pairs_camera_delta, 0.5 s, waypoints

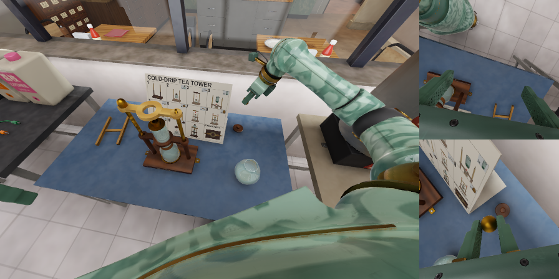R 155 -167 577, -30 33 89, 59 -67 45, 25. L -387 100 250, -1 56 83, -100 -6 3, 110. Base. Camera 636, 0 -56 -83

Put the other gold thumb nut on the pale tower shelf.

R: position x=-130 y=+5 z=-118 rotation rx=+0.2 ry=-18.8 rz=-28.4 grip=-25 | L: position x=+0 y=+0 z=+0 rotation rx=+0.0 ry=+0.1 rz=-0.1 grip=+1 | base forward=+0 left=+0 turn_left=+0.0
